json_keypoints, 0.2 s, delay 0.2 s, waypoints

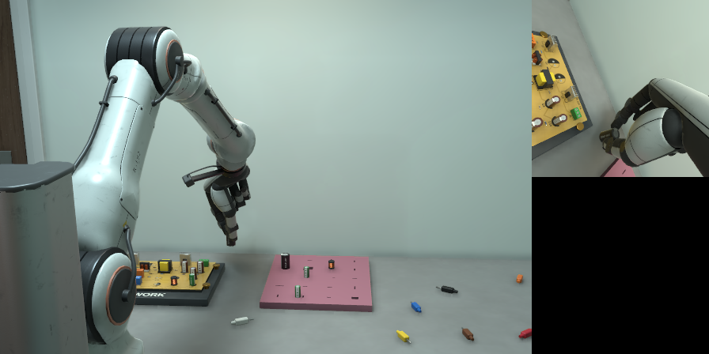R 798 -55 121, 18 -21 -96, 85 53 4, 3, tips 31 49 177, 31 88 180, 8 57 91, -14 53 83, -30 54 77. Base. Camera -658 -344 593, 96 14 -23, 13 -99 -3
{"arm": {"points": [775.9, -29.4, 236.6, 787.8, -60.7, 120.8, 807.2, -48.7, 121.8], "thumb": [31.2, 48.6, 177.4], "index": [30.6, 88.0, 179.6], "middle": [7.5, 57.5, 91.0], "ring": [-13.7, 53.5, 83.4], "little": [-30.2, 53.5, 77.3]}, "base": [0.0, 0.0, 0.000]}

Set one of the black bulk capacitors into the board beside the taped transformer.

{"arm": {"points": [769.1, 20.2, 239.0, 788.0, -5.2, 122.8, 802.5, 8.6, 123.9], "thumb": [31.7, 52.4, 176.3], "index": [30.3, 84.2, 178.7], "middle": [7.6, 57.5, 91.0], "ring": [-14.4, 52.7, 84.5], "little": [-29.2, 53.2, 77.6]}, "base": [0.1, 0.0, 0.000]}
